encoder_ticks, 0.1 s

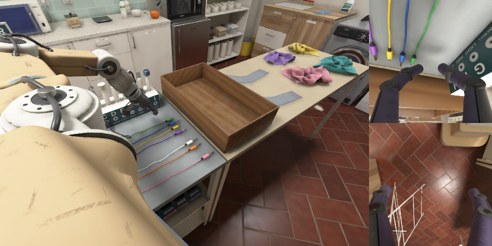R joints -29 146 23 111 -52 35 60, 365 -367 252, 0 0 -100, 0 100 0, 126, tips 0 -74 146, 0 74 147. L joints 84 107 -103 103 -44 -10 15, 280 647 86, 42 17 -89, -38 93 0, 24, tips 0 21 146, 0 -20 147. Torso joints 536. Base. Head 55 44. Camera 64 69 589, 41 59 -70, 82 -57 0
1716,3707,2306,3309,1462,2446,2729,126,0,-74,146,0,74,147,3000,3263,872,3222,1549,1933,2219,24,0,21,146,0,-20,147,536,0,0,2048,2674,2548

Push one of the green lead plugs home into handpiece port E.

1717,3707,2306,3309,1461,2446,2729,126,0,-74,146,0,74,147,2988,3215,873,3164,1569,1994,2128,24,0,20,145,0,-20,147,536,0,0,2048,2673,2548
